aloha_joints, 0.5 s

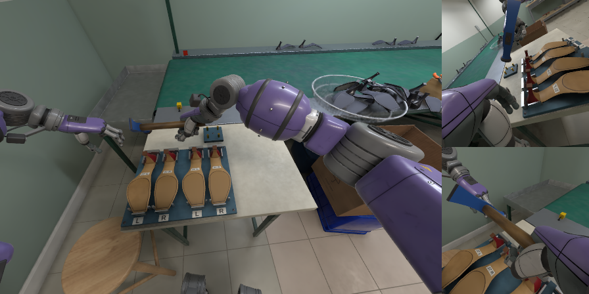R joints 104 8 -77 80 83 -61 31, 476 182 151, -48 23 -85, 66 73 -17, 0, tips 35 65 102, 21 42 64, 5 40 64, -10 38 58. L joints 65 84 -46 77 130 -63 -78, 453 464 109, 2 -8 -100, -59 81 -8, 56, tips 15 -11 124, 23 -83 125, 6 -82 125, -10 -40 66. Torso joints 333. Base. Head 10 50. Camera 188 13 509, 63 11 -77, 17 -98 0
[1.143, 1.469, -0.802, 1.348, 2.277, -1.101, -1.360, 0.59, 0.015, -0.011, 0.124, 0.023, -0.083, 0.125, 0.006, -0.082, 0.125, -0.010, -0.040, 0.066, 1.815, 0.137, -1.338, 1.403, 1.457, -1.058, 0.540, 0.00, 0.035, 0.065, 0.102, 0.021, 0.042, 0.064, 0.005, 0.040, 0.064, -0.010, 0.038, 0.058, 0.333, 0.000, 0.000, 0.000, 0.173, 0.873]

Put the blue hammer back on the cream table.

[1.508, 1.323, -0.860, 1.349, 1.916, -1.311, -0.677, 0.59, 0.015, -0.011, 0.124, 0.024, -0.083, 0.125, 0.006, -0.083, 0.125, -0.010, -0.040, 0.066, 1.835, 0.174, -1.422, 1.450, 1.108, -0.897, 0.585, 0.00, 0.034, 0.068, 0.100, 0.021, 0.044, 0.059, 0.005, 0.041, 0.064, -0.010, 0.038, 0.058, 0.334, 0.000, 0.000, 0.000, 0.172, 0.873]
